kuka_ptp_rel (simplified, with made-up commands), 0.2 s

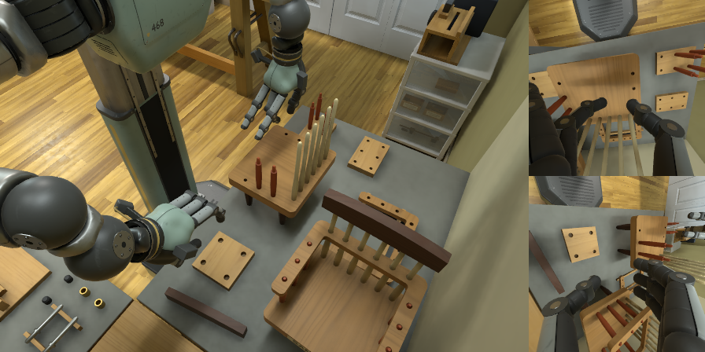R joints 106 84 -107 112 -66 35 34, 428 -318 263, 0 64 -77, 0 77 64, 46, tips 0 -32 145, 23 32 146, 0 32 146, -23 31 146. L joints 118 16 -110 123 -65 16 92, 395 31 258, 0 0 -100, 24 97 0, 27, tips 0 23 145, 23 -103 129, 0 -22 146, -23 -103 129. Torso joints 812. Base. Camera 694 -523 823, -33 52 -79, 84 54 0

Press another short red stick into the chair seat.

R: PTP_REL {A1 0.10, A2 -0.08, A3 0.08, A4 -0.04, A5 -0.13, A6 0.08, A7 0.09}
R: GRIP(46.5)
L: PTP_REL {A1 -2.17, A2 7.71, A3 -3.40, A4 5.07, A5 -0.73, A6 -5.07, A7 -8.44}
SET_torso({t1 -1.2})
